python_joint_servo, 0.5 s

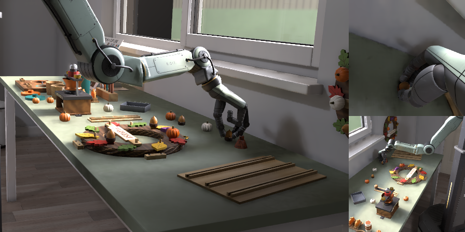R joints -58 27 70 -24 -68 41, 489 533 32, 0 0 -100, 94 33 0, 16, tips 20 37 149, 30 72 150, 8 72 150, -13 49 71. Torso joints 646. Base. Camera 743 -936 380, -28 94 -20, 95 30 5
arm.servo_j([-1.009, 0.468, 1.229, -0.418, -1.194, 0.722])
arm.gripper.move(0.016)
arm.move_thumb(0.020, 0.037, 0.149)
arm.move_index(0.030, 0.072, 0.150)
arm.move_middle(0.008, 0.072, 0.150)
arm.move_ring(-0.013, 0.049, 0.071)
torso.move(0.646)
base.move(0.000, 0.000, 0.000)

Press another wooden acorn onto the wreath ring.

arm.servo_j([-1.029, 0.349, 1.643, -0.425, -1.488, 0.677])
arm.gripper.move(0.001)
arm.move_thumb(0.021, 0.046, 0.146)
arm.move_index(0.030, 0.067, 0.149)
arm.move_middle(0.008, 0.067, 0.148)
arm.move_ring(-0.013, 0.051, 0.068)
